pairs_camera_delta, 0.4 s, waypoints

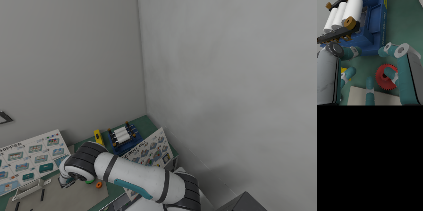R -409 401 817, 36 -1 93, -27 96 11, 61, tips 0 -39 146, 36 -12 146, 22 31 146, -22 31 146, -36 -12 146. Base. Camera 905, 0 -80 -60

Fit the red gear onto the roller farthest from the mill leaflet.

position x=+0 y=+11 z=+8 rotation rx=+4.1 ry=-2.7 rz=-6.0 grip=+1 thumb thumb_x=+0 thumb_y=+0 thumb_z=+0 index index_x=+1 index_y=+0 index_z=+0 middle middle_x=+1 middle_y=+1 middle_z=+0 ring ring_x=-1 ring_y=+1 ring_z=+0 little little_x=-1 little_y=+0 little_z=+0 | base forward=+0 left=+0 turn_left=+0.0
